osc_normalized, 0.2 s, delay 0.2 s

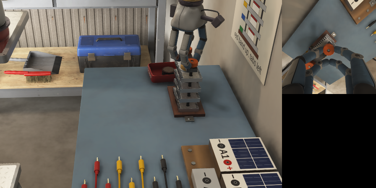R 815 -218 1002, 1 0 -100, -67 -75 0, 24, tips 18 -20 146, 18 19 146, -18 6 142, -18 -6 142. Camera 630 -1082 1455, 7 84 -54, 100 -7 1

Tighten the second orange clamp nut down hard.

[0.045, 0.004, 0.001, -0.001, 0.002, -0.651, 0.86, -0.003, 0.004, -0.005, 0.000, 0.001, -0.005, 0.000, 0.004, -0.005, 0.000, -0.001, -0.005]
